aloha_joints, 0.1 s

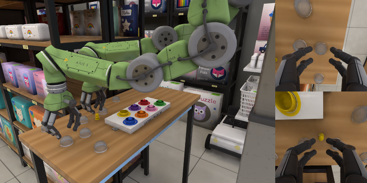R joints -39 37 31 18 147 101 98, 542 162 51, 6 0 -100, -1 100 0, 27, tips 18 -22 147, 18 21 147, -18 22 147, -18 -22 147. L joints 22 -15 67 49 44 -126 -68, 470 358 57, 0 0 -100, 0 100 0, 47, tips 18 31 147, 18 -31 146, -18 -31 146, -18 31 147. Torso joints 758. Base. Camera -101 649 403, 59 -74 -33, -79 -62 -2
[0.391, -0.259, 1.170, 0.853, 0.775, -2.193, -1.189, 0.37, 0.018, 0.031, 0.147, 0.018, -0.031, 0.146, -0.018, -0.031, 0.146, -0.018, 0.031, 0.147, -0.678, 0.641, 0.545, 0.317, 2.560, 1.756, 1.703, 0.21, 0.018, -0.022, 0.147, 0.018, 0.021, 0.147, -0.018, 0.022, 0.147, -0.018, -0.022, 0.147, 0.758, 0.000, 0.000, 0.000]

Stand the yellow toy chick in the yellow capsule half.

[0.391, -0.259, 1.169, 0.853, 0.775, -2.193, -1.189, 0.37, 0.018, 0.031, 0.147, 0.018, -0.031, 0.146, -0.018, -0.031, 0.146, -0.018, 0.031, 0.146, -0.672, 0.666, 0.485, 0.317, 2.580, 1.710, 1.719, 0.14, 0.019, -0.016, 0.147, 0.018, 0.016, 0.147, -0.018, 0.017, 0.147, -0.018, -0.016, 0.147, 0.758, 0.000, 0.000, 0.000]
